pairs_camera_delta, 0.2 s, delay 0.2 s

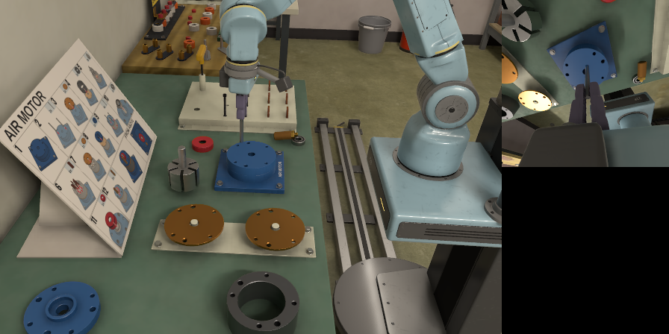R -20 -116 932, -3 81 58, 22 -56 80, 6. Base. Camera 574, 2 -81 -58

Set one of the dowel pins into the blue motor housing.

position x=+9 y=+39 z=-39 rotation rx=-0.1 ry=+0.0 rz=-0.1 grip=-6 | base forward=+0 left=+0 turn_left=+0.0
